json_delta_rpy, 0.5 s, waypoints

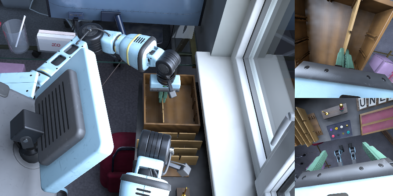R 495 -63 259, 0 0 -100, 0 -100 0, 110. L 569 396 60, 0 0 -100, -100 -1 0, 3. Base. Camera 422 -515 1228, 6 61 -79, 100 -1 7

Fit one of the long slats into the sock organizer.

{"right": {"position": {"x": 0.0, "y": -0.1, "z": 0.2}}, "left": {"position": {"x": 0.2, "y": -0.2, "z": -6.6}, "rotation": {"roll": 0.0, "pitch": -0.1, "yaw": 0.0}, "grip": 0.00}, "base": {"forward": 0.1, "left": 0.0, "turn_left": 0.0}}
